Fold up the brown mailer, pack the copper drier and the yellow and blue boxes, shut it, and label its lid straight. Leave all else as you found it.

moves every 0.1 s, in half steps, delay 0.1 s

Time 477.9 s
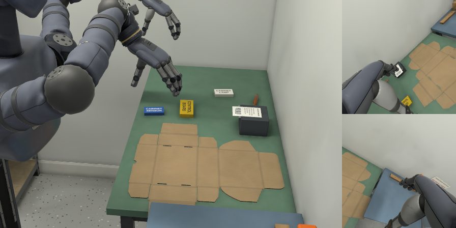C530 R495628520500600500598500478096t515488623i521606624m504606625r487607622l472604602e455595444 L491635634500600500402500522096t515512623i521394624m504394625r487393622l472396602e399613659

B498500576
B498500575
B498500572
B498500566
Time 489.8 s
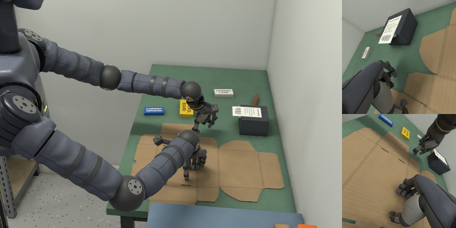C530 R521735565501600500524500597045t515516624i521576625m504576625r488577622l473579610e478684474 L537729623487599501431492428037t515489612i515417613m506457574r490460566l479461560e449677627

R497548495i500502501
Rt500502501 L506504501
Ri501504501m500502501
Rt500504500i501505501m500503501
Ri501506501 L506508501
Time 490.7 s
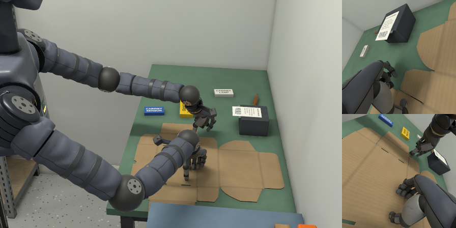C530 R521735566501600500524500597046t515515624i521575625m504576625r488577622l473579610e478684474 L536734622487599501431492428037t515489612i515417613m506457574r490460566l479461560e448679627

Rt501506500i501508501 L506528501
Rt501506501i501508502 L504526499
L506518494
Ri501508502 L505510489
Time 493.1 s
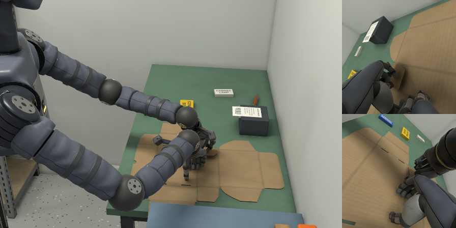C530 R521735566501600500524500597046t514515624i521577625m504574625r488577622l473579610e478684474 L534736589488599502431493428035t513489612i515421614m506457574r490460566l479461560e452683611

Rt501508500i500497500
Rt501507500i500498500 L507510500t503500500i499497500
Rt501506500m501502500 Li500497500
Lt504500500i500496500
R496548493497498502500
Li500497501
Rt501507500 Lt505500500i500497501
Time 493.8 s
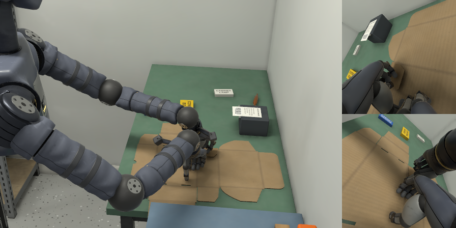C530 R521736566500600500525500597046t514515624i521577625m504574625r488577622l473579610e478684474 L534736589487599501431492428036t513488612i515418613m506457574r490460566l479461560e452683610

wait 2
Lt505501501
hold
L507504500t505501500
L506486506508504494500t505500500
L503466512514510486500t505500500
L502458518517514482500
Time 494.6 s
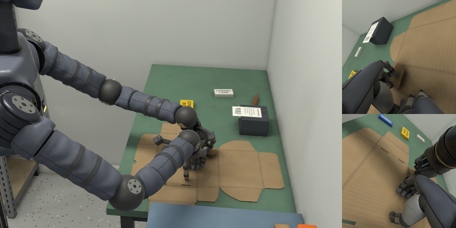C530 R521736566500600500525500597046t514515624i521577625m504575625r488577622l473579610e478684474 L534734590491599505428497430038t517489613i515416614m506457574r490460566l479461560e451683611

Rt501508499i500497500 L501464523518514483500i500501500
Rt501509499 L502468528516514484500t497500500i500502500
R497546492 L503464529513514484500
Rt501511500i500496501m500500501 L504458531510510486500t496500500
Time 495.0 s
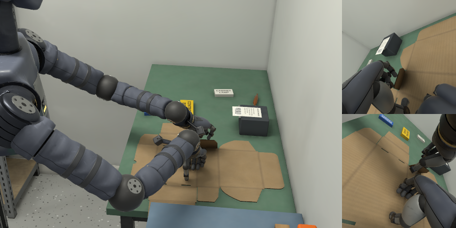C530 R521736566500600500524500597046t514515624i521577624m504575624r488577622l473579610e478684474 L533724595506598517422515439037t518489613i515416614m506457574r490460566l479461560e448683620

L504458531506506491500
L506474520
Rt501510499m500501500
R497548492t501508499i501497500 L507506503501500502500
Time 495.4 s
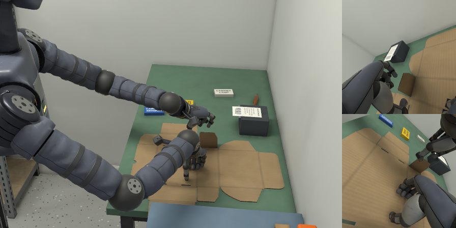C530 R521735566501600500524500597046t514515624i520576625m504575625r488577622l473579610e478684474 L533716599512597521421522443037t515488613i515417614m506457574r490460566l479461560e445682627

Rt501507500i501498500
Rt501506500i500499500
Ri500498500 L503506508498498501500e500494507
Rt501508500 L477506530494490506500
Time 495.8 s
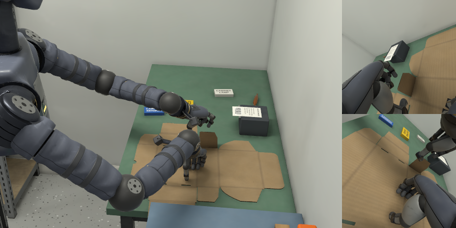C530 R521735566500600500524500597046t514515624i521576625m504575625r488577622l473579610e478684475 L533717600512597521421522443037t515488613i515417614m506457574r490460566l479461560e445682627

L450508558491482511500
Rt501509499i500497500 L434508570490478514500
L432510572488478515500
Rt501510499 L430522557490486514500e448504549
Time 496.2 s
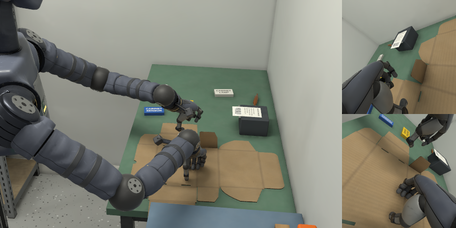C530 R521736566500600500524500597047t514514624i520576625m504575625r488577622l473579610e478684475 L521717611503599516428513432037t515488613i515417614m506457574r490460566l479461560e439682634

L426536540492494513500e440506547
L422544530491498511500e433508544
L421546529491498511500e430506542
Rt501511499 L421546529492500510500
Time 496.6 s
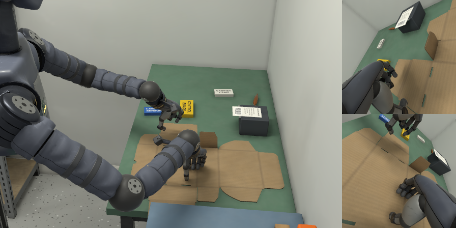C530 R521736566500600500524500597047t514514624i520576625m504575625r488577622l473579610e478684475 L503724619494599509431503428037t515488613i515417614m506457574r490460566l479461560e426683644

L421546529492500510500
L420548527491500511500
L426546525491500508500
Ri500496500m500499500 L456538517494500506500
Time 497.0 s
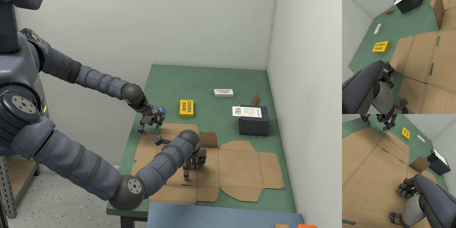C530 R521736566500600500524500597047t514515624i520576625m504575625r488577622l473579610e478684474 L484733624488599503431494428037t515488613i515417614m506457574r490460566l479461560e410683653

Rt501512499 L489530505
L504526499
L508526497
L506518494
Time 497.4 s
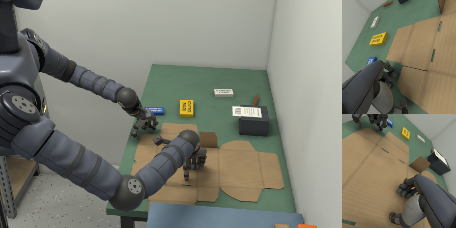C530 R521736566500600500524500597046t514515624i520576625m504575625r488577622l473579610e478684474 L479738625486599502431492428037t515488613i515417613m506457574r490460566l479461560e404683654

L504514488
L503514483
L503512483i501502501
L502502489e507498500
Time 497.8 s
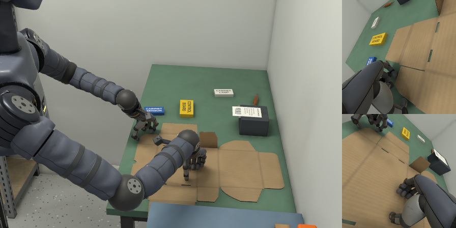C530 R521736566501600500524500597046t514515624i520577624m504575625r488577622l473579610e478684475 L480739623487599502431493428037t515488613i514416613m506457574r490460566l479461560e404684653

L504490495498502501500e506490506
L503470493505506497500i501504500
L501454483511510491500i501505500
L499454469515516483500
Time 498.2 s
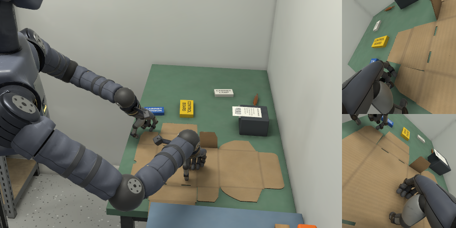C530 R521736566500600500524500597046t514514624i520576624m504575624r488577622l473579610e478684474 L479734622490599505429496429038t515489613i514415614m506457574r490460566l479461560e405683654

L497462459517520479500i502506499
L496476447517520479500i502507499
L495488438515518483500i502508499
L496502433508518490500
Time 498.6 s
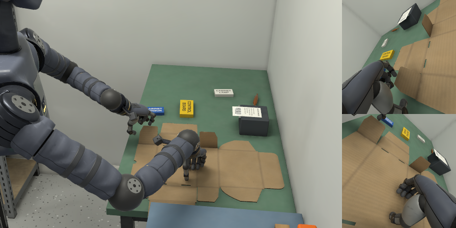C530 R521736566501600500524500597046t514515624i520576624m504575624r488577622l473579610e478684475 L478725615507598519423518439038t515489613i514414613m506457574r490460566l479461560e405684654

L497514435501520502500i503509500
Rt502511499 L497530445494524513500e512510489
L497544459489528524500i502508501
Rt501509500 L498552475487528531500i500505502
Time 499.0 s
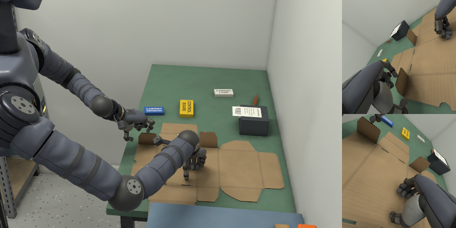C530 R521736565501600500524500597046t514516623i520578625m504575625r488577622l473579610e477684475 L477725601511598518414519452035t515489613i518421611m506457574r490460566l479461560e408688649

L503548486487524531500i499501502
Rt501509500 L506542487487516528500i499499501
R497546492i501497501m500501501 L508546483489508524500i499498501
L508532487493504514500i499497501
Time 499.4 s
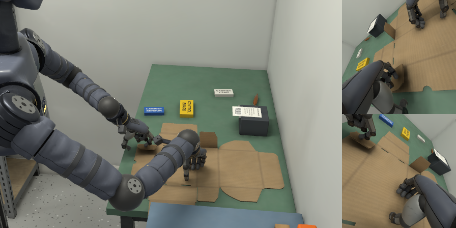C530 R521736566500600500524500597046t514515624i520576624m504574624r488577622l473579610e478684474 L475735597493599509407496464034t515489613i516423613m506457574r490460566l479461560e409687650

Li499497501
R497548492 L502512499i499495502
Rt501508500i501498500m500502500 Li500494502
Rt501507500i501499500 Li500494502
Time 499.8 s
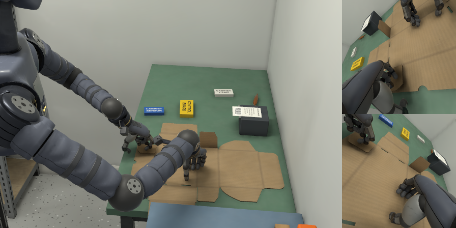C530 R521735566501600500524500597046t514515624i520576625m504574625r488577622l473579610e478684475 L475736596490599508407493465035t515489613i515422613m506457574r490460566l479461560e409688649

R497548492t501505500 Li500493502
Li500493502
Rt501508500i500498501 Li500492502
Rt501510499i500497500 Li500491502
Rm499500500
Li500491503
Ri501496500m500499500 L507508503i500490503
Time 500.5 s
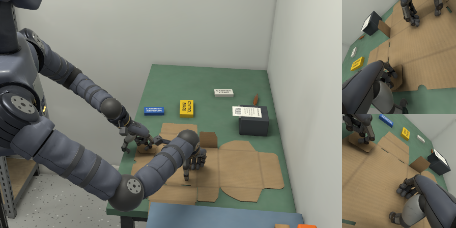C530 R521736566501600500524500597046t514515624i520577625m504576625r488577622l473579610e478684475 L475736595490599508406493465035t515489613i515420612m506457574r490460566l479461560e409688649

Rt502511499 L507490507504498495500
L507470514507496486500
L507464517508490480500
L504466517510484479500i500500499e498498501
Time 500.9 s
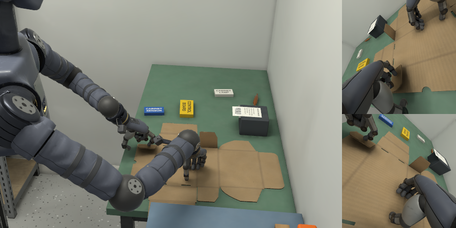C530 R521736566500600500524500597046t515515624i521577624m504575624r488577622l473579610e478684475 L476732597497599511407502463040t515489613i515411615m506457574r490460566l479461560e408687650

L507466517510480479500i500502499e505502497
L511462519509480482500i500506499
L510456522507480486500i500506499
L509456525506484491500i500505499
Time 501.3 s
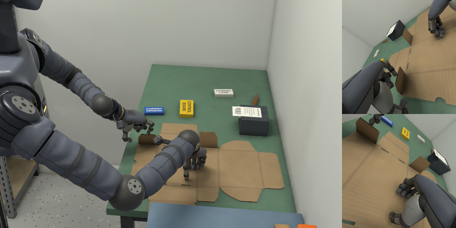C530 R521736566500600500524500597046t515515624i521577624m504575625r488577622l473579610e478684475 L476723601510598518415518451038t515489613i515414614m506457574r490460566l479461560e409687649

L508474519502492496500
hold
L505504504501498502500
L506504501
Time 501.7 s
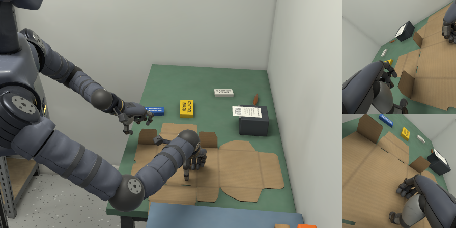C530 R521736566500600500524500597046t515515624i521577624m504575625r488577622l473579610e478684475 L477718604512597521418522446037t515489613i515417613m506457574r490460566l479461560e409687650

hold
hold
L532506534496494505500t501496495i501504494
L557506568492486510500t501495494i501505494
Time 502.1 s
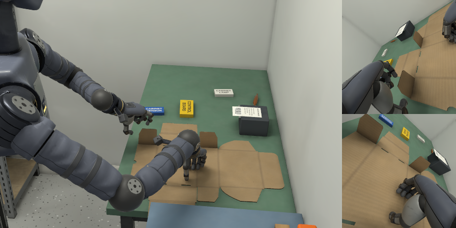C530 R521736566500600500524500597046t515515624i521577624m504575625r488577622l473579610e478684475 L477718604512597521419521446037t515489613i515418613m506457574r490460566l479461560e410687649

L569504582491482511500i501505495e511470519
L568504580492482510500t501497498i501503499e516474516
L568506580492482510500t500497499i500503499e518480509
L567510578491484511500t501493499i501506499m500500498r500499498l500500498e519486504
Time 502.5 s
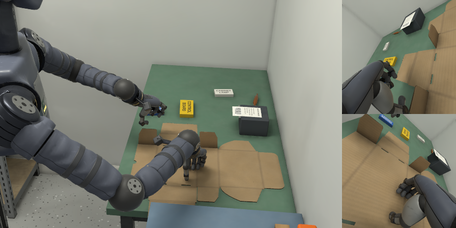C530 R521736566500600500524500597046t515515624i521577624m504575625r488577622l473579610e478684474 L490718621502599516425512435028t516483607i516424608m506457574r490460566l479461560e412682653

L563520573489488509500t500498500i500502500m500499500r500499500l500500499e520488501
L560536568489492512500t500501500i500499501m500500501l500500501
L558552565487496513500r500500501l500500501
L557562560486498514500
